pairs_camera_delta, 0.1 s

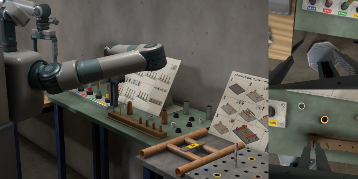R -100 69 2157, 1 96 29, 63 22 -74, 15. L -468 -151 2306, 0 96 29, 83 16 -53, 128. Base. Camera 757, -1 -96 -29

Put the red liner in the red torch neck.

R: position x=+0 y=+1 z=-1 grip=-15 | L: position x=+0 y=+0 z=+0 | base forward=+0 left=+0 turn_left=+0.0
